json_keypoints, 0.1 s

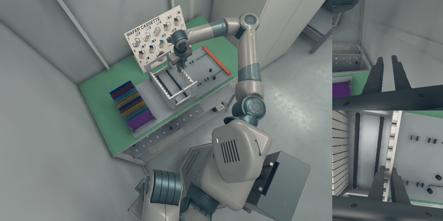R 510 -384 1022, 3 -1 -100, -42 -91 0, 14. L 247 286 1304, 24 37 -90, 6 92 39, 20. Base. Camera 147 148 1948, 29 -25 -92, -83 -54 -12
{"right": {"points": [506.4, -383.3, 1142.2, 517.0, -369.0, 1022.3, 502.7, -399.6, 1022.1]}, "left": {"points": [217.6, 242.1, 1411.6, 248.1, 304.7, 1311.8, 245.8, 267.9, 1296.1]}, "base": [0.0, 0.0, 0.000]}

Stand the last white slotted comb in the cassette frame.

{"right": {"points": [507.1, -383.0, 1136.5, 516.4, -375.6, 1016.7, 508.0, -393.8, 1016.6]}, "left": {"points": [218.6, 242.1, 1411.5, 249.1, 304.5, 1311.6, 246.9, 267.7, 1295.9]}, "base": [0.1, 0.1, 0.000]}
